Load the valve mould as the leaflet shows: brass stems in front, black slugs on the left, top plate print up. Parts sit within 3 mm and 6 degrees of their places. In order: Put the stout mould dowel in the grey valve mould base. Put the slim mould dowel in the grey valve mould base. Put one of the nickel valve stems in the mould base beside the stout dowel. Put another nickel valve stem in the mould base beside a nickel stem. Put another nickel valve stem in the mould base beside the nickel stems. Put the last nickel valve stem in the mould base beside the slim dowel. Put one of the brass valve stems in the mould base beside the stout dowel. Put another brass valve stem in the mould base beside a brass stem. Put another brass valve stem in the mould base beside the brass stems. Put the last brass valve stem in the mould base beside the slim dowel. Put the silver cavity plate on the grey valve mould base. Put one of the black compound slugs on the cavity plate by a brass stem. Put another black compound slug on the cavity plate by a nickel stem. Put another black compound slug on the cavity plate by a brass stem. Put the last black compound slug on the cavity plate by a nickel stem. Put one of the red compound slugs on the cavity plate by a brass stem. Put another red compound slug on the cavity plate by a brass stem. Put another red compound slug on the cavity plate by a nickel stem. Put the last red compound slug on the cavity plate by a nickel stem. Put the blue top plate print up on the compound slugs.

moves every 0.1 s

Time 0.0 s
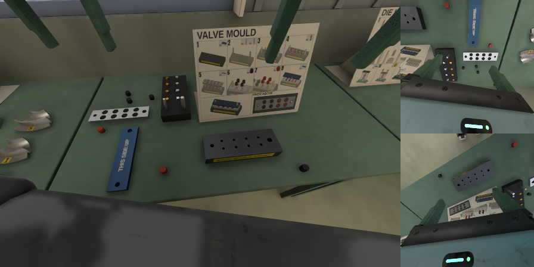C555 R539524300500600501401500511110e605493267 L442528323501600501401501511110e388484269 E506555

hold
R500498500e500503504 L500498500
R500492499e499508511 L500492499e503487495
R500485499e498507514 L500484499e505477492
R500478500501500500500e496501513 L500477499501500500500e505472492
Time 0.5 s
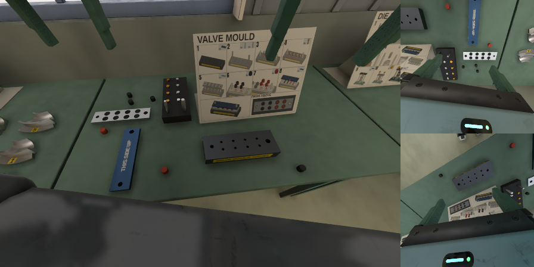C555 R539523301500600501401500511110e605499272 L442527324501600501401501511110e389483269 E506556

R500473500e494495511 L500473499e505470492
R500471499e493490508 L500470499e506470492
R500474499500500499500e495484502 L500474500e505473494
R501478499e498480498 L500478500501500500500e504475495
R500479499e499479496 L500479500e503475495
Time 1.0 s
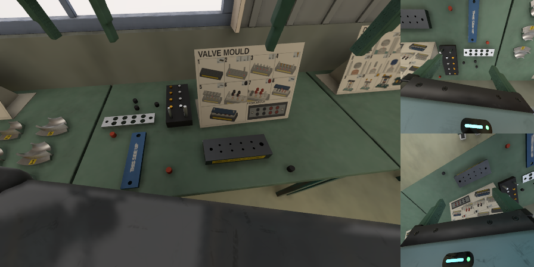C555 R539522305500600502401500511110e602505279 L443526328501600503401500511110e393481270 E506555

R500478500501500500500e499478495 L500477499e504474495
R500479500e498479495 L500479499e504474495
R500479500e498479494 L500480500e505475495
R500481500e498480494 L500481500e505476496
R500482500499500500500e497481494 L500482501e505477497
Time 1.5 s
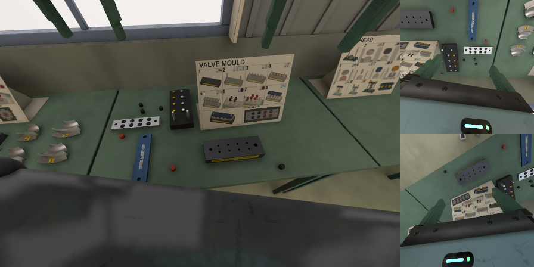C555 R540524312500600502401500511110e602507283 L443528335501600503401500511110e396481274 E506555

R500486501e497483494 L500486501499500500500e505478498
R500494503499500500500e498488494 L500494502e505482500
R500501504 L501502503499500500500
R500503502499500500500 L500505502499500500500
hold
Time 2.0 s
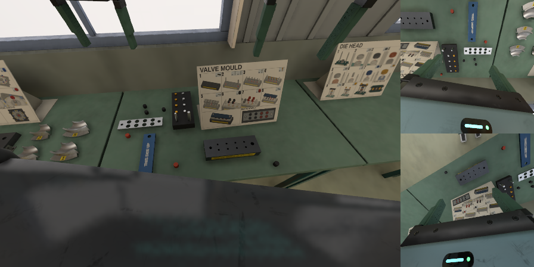C555 R541531320500600500401500511110e602510287 L444535342500600500401500511110e398482281 E506555

R500496499 L500495499
hold
B500500499
B500501492
B501501481
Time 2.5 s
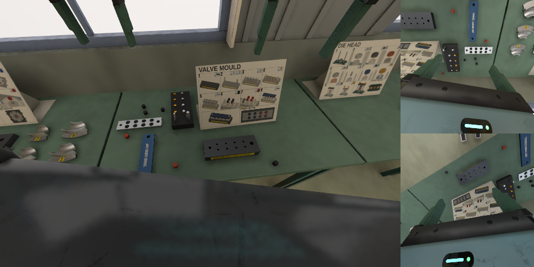C555 R541530319500600501401500511110e602510287 L444534342501600501401501511110e398482280 E506555

B501502468
B501503456
B501504445
B502504437
B502505430
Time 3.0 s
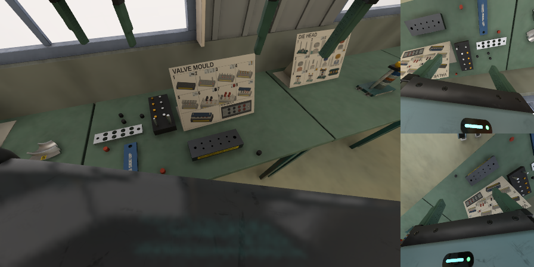C555 R541530319500600501401500511110e601510290 L444533342501600501401501511110e397482277 E506555

B502505426
B502505425
B502505425
B502505428
B502505433
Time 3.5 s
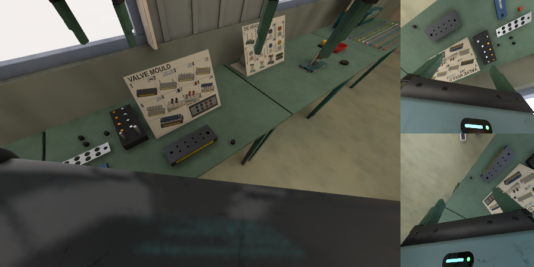C555 R541530319500600501401500511110e601510289 L444533342500600501401500511110e397482277 E506555

B502505440
B502504449
B501502460
B501501472
B500501486
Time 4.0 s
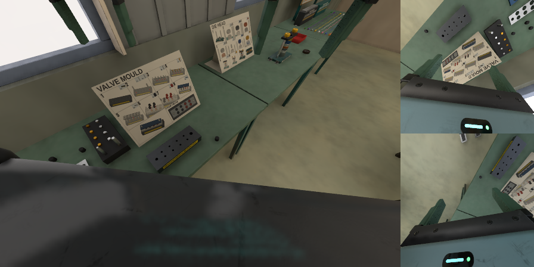C555 R541530319500600501401500511110e602510287 L444533342500600501401500511110e398482280 E506555

hold
hold
hold
hold
hold
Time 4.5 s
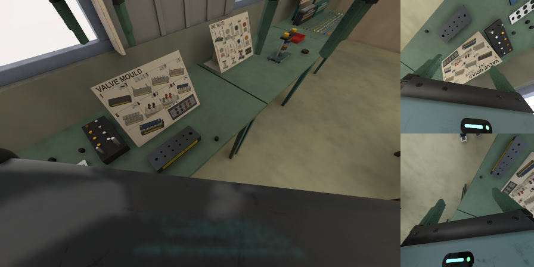C555 R541530319500600501401500511110e602510287 L444533342501600501401501511110e398482280 E506555

L499500500
L496499500
L491498500501498500500
L485497499501497501500
L478496498502496501500e490498489
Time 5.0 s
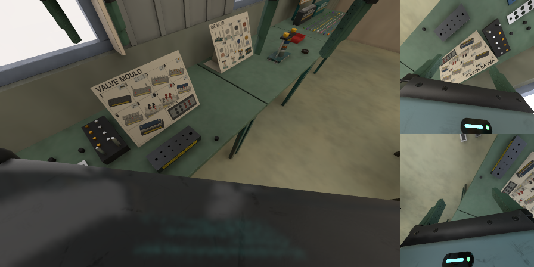C555 R541530319500600501401500511110e602510287 L440533342500600502400500508110e396482278 E506555

L472495498502495501500e488498485
L466495496502495501500e485499483
L461497494502494501500e481502481
L457496492502493501500e479503477
L454499489502492501500e478506476
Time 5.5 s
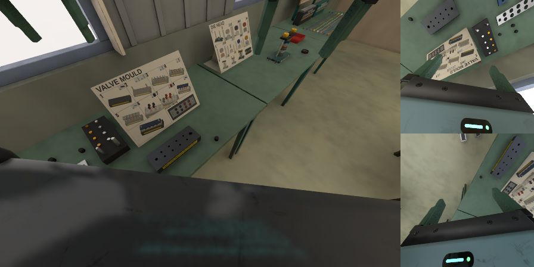C555 R541530319500600501401500511110e602510287 L419531339498600506400498496110e387482269 E506555

L452501486502492500500e476508474
L451504484501492500500e475511473
L452508482500492499500e475514473
L454514480499493498500e474519473
L458518479499494497500e474523473
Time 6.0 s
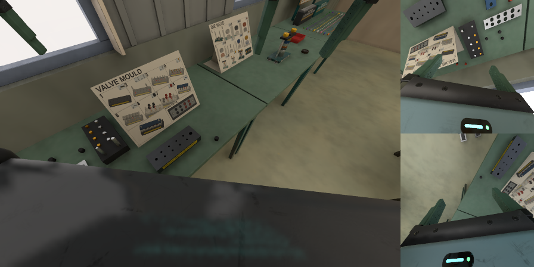C555 R541530319500600501401500511110e602510287 L393536329500600507402502482110e373490254 E506555

L463524478499495496500e475527476
L469529478498496495500e476530478
L476532480497498495500e478533482
L483536483497500494500e481535487
L491539486497502494500e483538491
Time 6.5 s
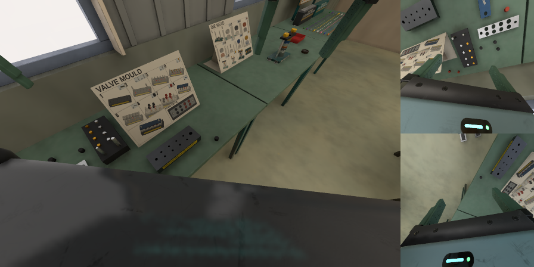C555 R541530319500600501401500511110e602510287 L380553318511599503403511478110e360507243 E506555

L498539490497503495500e485539496
L504540493497505495500e488539501
L509540496497506496500e491537505
L513540500497506498500e493538509
L516537504498506499500e496534513
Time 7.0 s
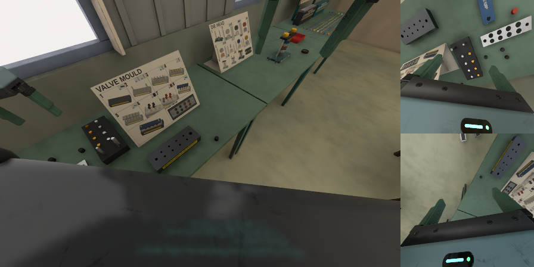C555 R541530319500600501401500511110e602510287 L385575317518598497402517487110e354528244 E506555

L518536506499506500500e499530517
L518534507500506502500e500526517
L518529509500505504500e502524519
L518527509500505504500e503520520
L517522510502505504500e504514516
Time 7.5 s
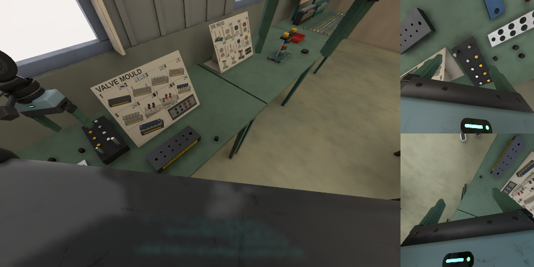C555 R541529319500600501401500511110e602510287 L394591321512599495401512498110e355542253 E506555

L517521510502505504500e505513518
L516517509502505505500e505510517
L515513509502505505500e505508516
L513511508502505504500e505506514
L512510507502504503500e505505512
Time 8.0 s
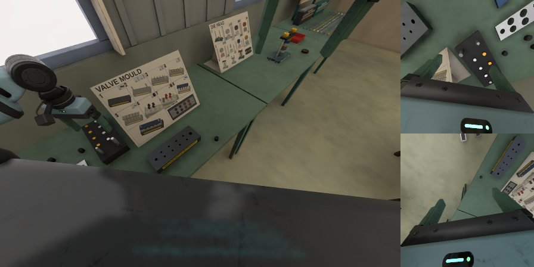C555 R541529319500600501401500511110e602510287 L402599326504600498400504508110e357547262 E506555

L510507506502503503500e504504510
L508506504502503503500e504503509
L506504503e502503505
L503501503501501501500e501500503
hold
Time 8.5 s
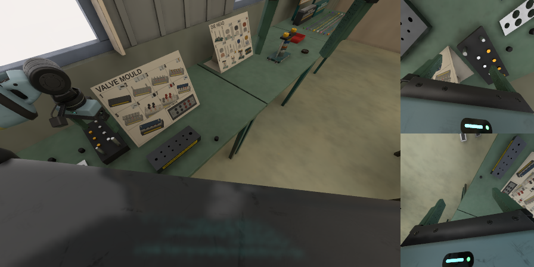C555 R541530319500600501401500511110e602510287 L406601328500600500401500511110e359548266 E506555

hold
hold
hold
L501502500500500500460
L503511500500500500460
L506521500500500500460
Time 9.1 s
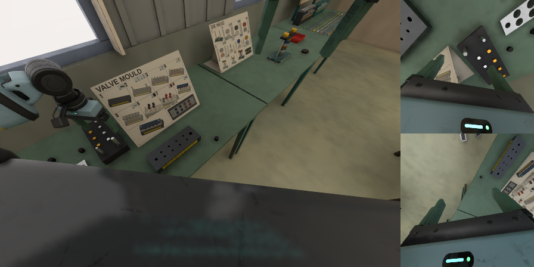C555 R541530319500600501401500511110e602510287 L406603328500600500401500511095e359549266 E506555

L504530500500500500460
L502534500500500500460
L500533500500500500465
L499530500
L500522500
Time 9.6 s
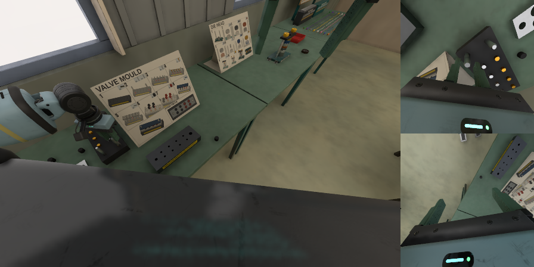C555 R541530319500600501401500511110e602510287 L407620328500600500401500511031e361554268 E506555

L500513500
L500506500
hold
hold
L500499500500500500469
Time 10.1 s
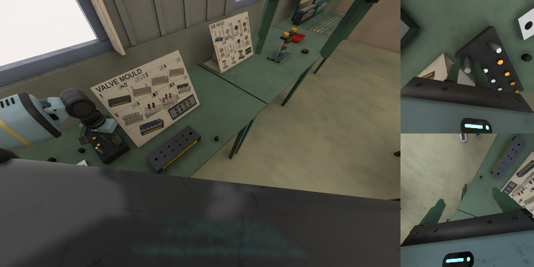C555 R541530319500600501401500511110e602510287 L407624328500600500401500511031e361555268 E506555

hold
hold
hold
hold
hold
R510503496e512498491 L500491500
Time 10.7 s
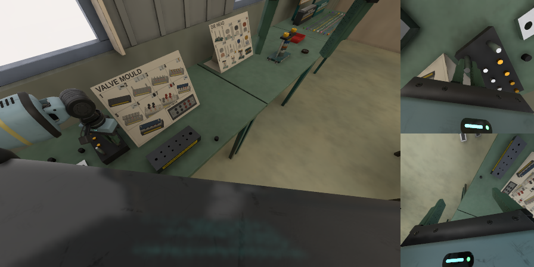C555 R541530319500600501401500511110e602510287 L407623328500600500401500511015e361555268 E506555

R523506491e524495481 L500482500
R538508485e535494470 L501472500
R547511482e542494460 L503468500
R551511480e542494454 L515465503
R551513480 L529470506
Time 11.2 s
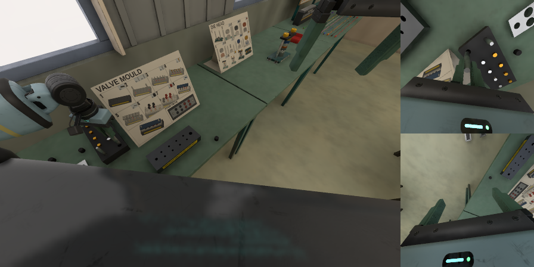C555 R561535312501600501401501511110e620508270 L410610329500600500401500511015e361552269 E506556

R551511481 L541477510
R552515482 L548490510
R552512481 L551495511
R551511480500500500500 L552498511500500499500
R548511480 L551499510
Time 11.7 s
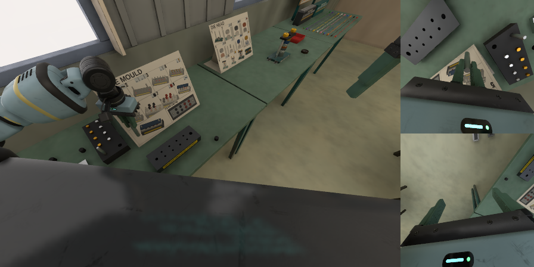C555 R589542302500600501401500511110e637520250 L435604334500600499401500511015e374559288 E506555

R544511482e515511460 L551499510e534507535
R533508488 L550500511
R520504493 L550500510
R509501497 L550498511
L551501511
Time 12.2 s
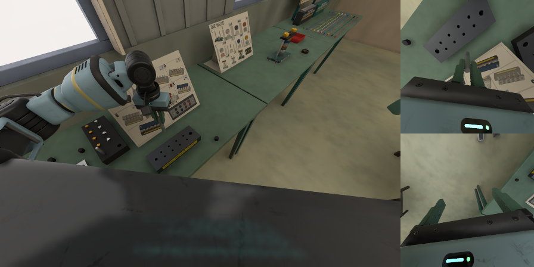C555 R604544295500600501401500511110e642524236 L463602339500600499401500511015e395562304 E506555

L550503510
L549506510
L543513509
L534519506
L519519503e517505502
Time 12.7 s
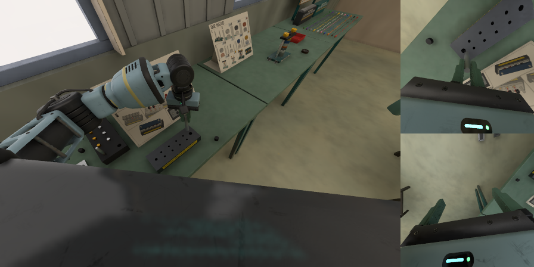C555 R604545295501600501401501511110e642524236 L487608344500600499401500511015e417565312 E506555

L507515502
L500508501
L499504499499500500500
hold
hold
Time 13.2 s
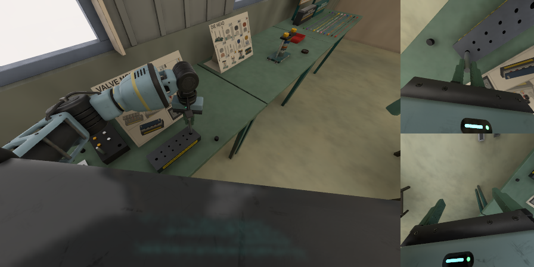C555 R605545295501600501401501511110e642524236 L489613345500600499401500511015e419566312 E506555

L499503500
L499506499
L499508499
L500508500
L500506501
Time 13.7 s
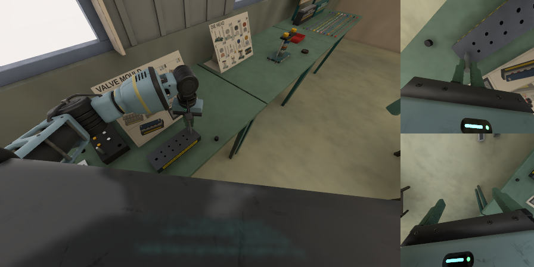C555 R605545295501600501401501511110e642524236 L488615344500600499401500511015e419568312 E506555

L500502500
hold
hold
L500507500
L500515500
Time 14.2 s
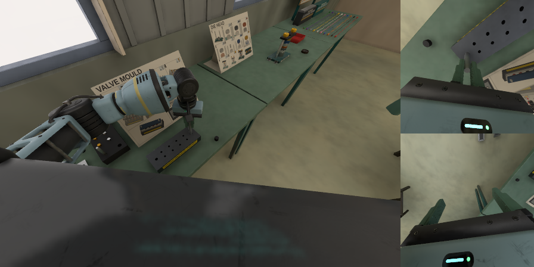C555 R605545295501600501401501511110e642524236 L488619345500600499401500511015e419569312 E506555

L500517499
L500512500
L500507500
L500504500500500500510
L500502500500500500508
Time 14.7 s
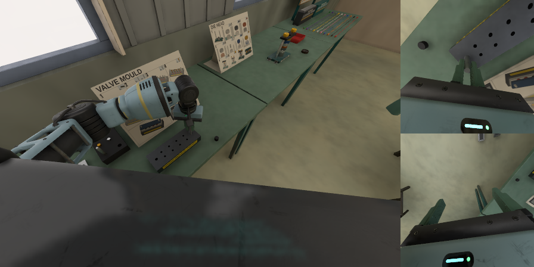C555 R605545295501600501401501511110e642524236 L488623345500600499401500511022e419572311 E506555

hold
hold
hold
hold
L500494500
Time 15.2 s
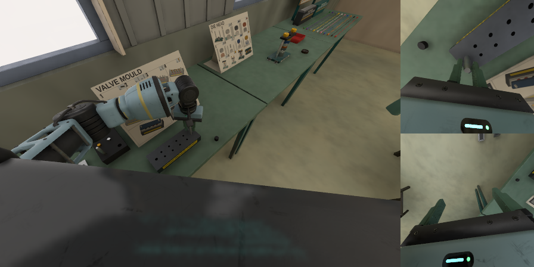C555 R605545295501600501401501511110e642524236 L488624345500600499401500511023e419572310 E506555

L500488500
L500482500
L497478499
L485472496
L471470491e470485497
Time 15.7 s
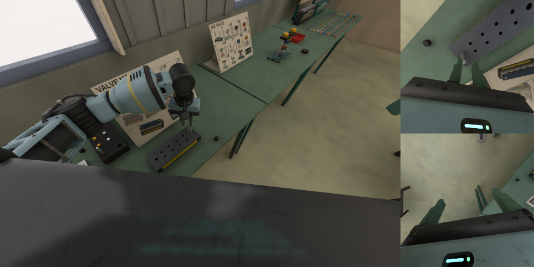C555 R605545295501600501401501511110e642524236 L486613344500600499401500511023e416568311 E506555

L459477488
L452487486500500500503
L449495485
L449497485500500500500
L449498484
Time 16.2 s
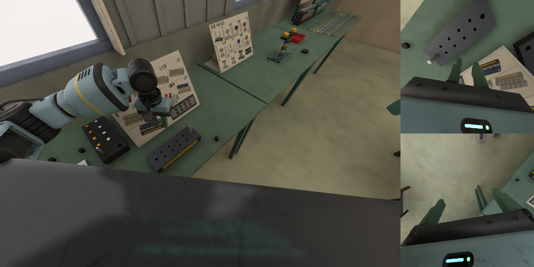C555 R605545295501600501401501511110e642524236 L458606335501600500401501511026e392563302 E506555

L449498484
L449498485e459487467
L449498485
L449498485
L449499484
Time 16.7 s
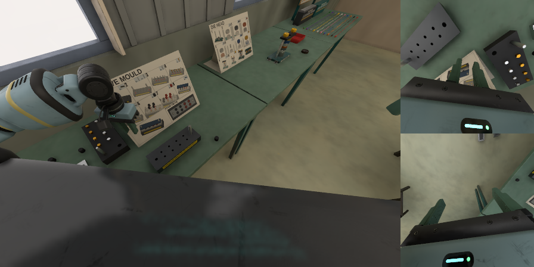C555 R605545295501600501401501511110e642524236 L433605328501600500401501511026e370557283 E506555

L449498485500501501500
L449498485
L450501485
L450505485
L456513487
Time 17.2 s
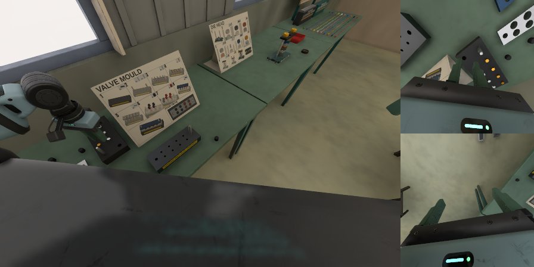C555 R605545295501600501401501511110e642524236 L403606319500600500401500512026e357547260 E506555

L465520490
L480520494
L493516498
L500509500
hold
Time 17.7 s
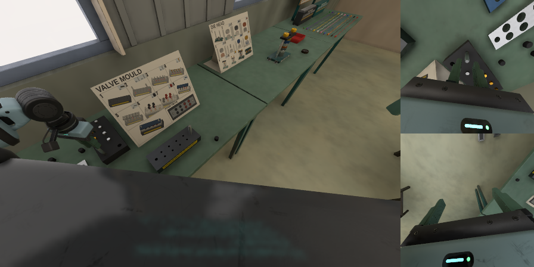C555 R605545295501600501401501511110e642524236 L396614317500600500401500512026e355544253 E506555

hold
L500500500
L500501500
L500505500
L500511500
L500516500
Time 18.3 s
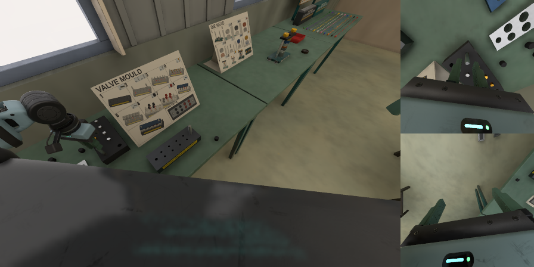C555 R605545295501600501401501511110e642524236 L396618317500600500401500512026e355545253 E506555

L500518500
L500515500
L500511500
hold
hold
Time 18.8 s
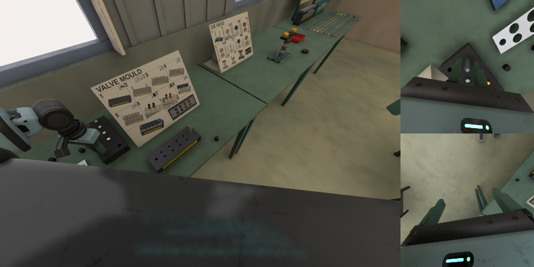C555 R605545295501600501401501511110e642524236 L396624317500600500401500512026e355547255 E506555

L500500500
L500500500500500500474
hold
hold
hold
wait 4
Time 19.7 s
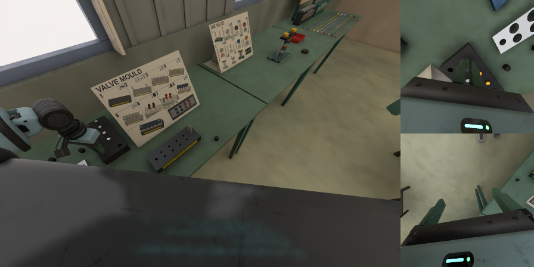C555 R605545295501600501401501511110e642524236 L396624317500600500401500512011e355547255 E506555

L500491500
L500482500
L500473500
L502468500
L514467499
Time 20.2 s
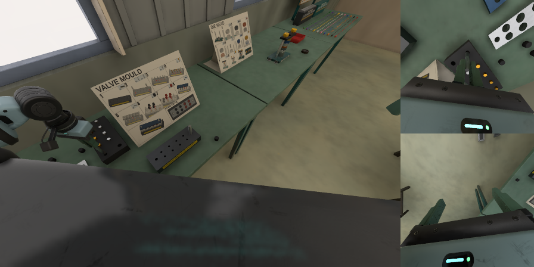C555 R605545295501600501401501511110e642524236 L396613317500600500401500512011e355544253 E506555

L528470498
L540479497500500500500
L547488496
L549496495e512514532
L549498496
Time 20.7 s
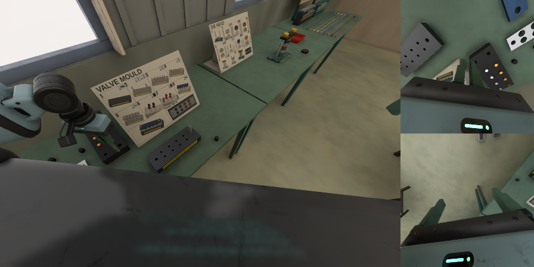C555 R605545295501600501401501511110e642524236 L420603315500600500401500512011e359549264 E506555

L550500495
L550502495
L550504495
L548507495500500499500
L541514496
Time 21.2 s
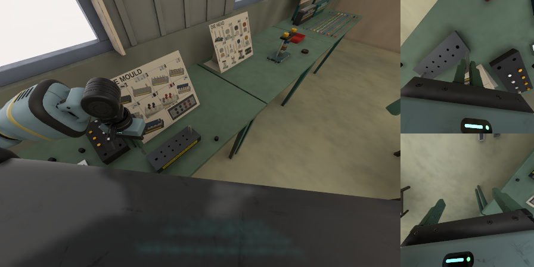C555 R605545295501600501401501511110e642524236 L446606312500600500401500512011e372560285 E506555

L531520497
L517519498e513510510
L506515499
hold
L500502500
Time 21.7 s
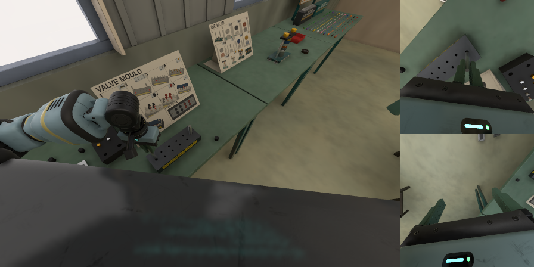C555 R605545295501600501401501511110e642524236 L453613311500600500401500512011e378565290 E506555

L500500500
hold
hold
L500502499
L500505499
L500508499
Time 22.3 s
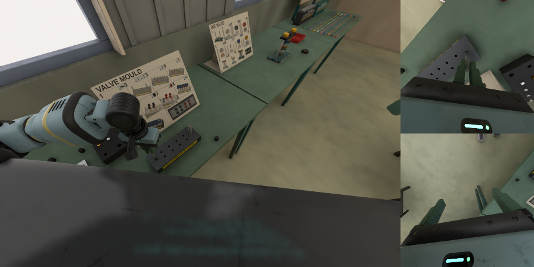C555 R605545295501600501401501511110e642524236 L453615311500600500401500512011e378566289 E506555

L500508500
L501505500
L500502500
hold
L500500500
L500501500
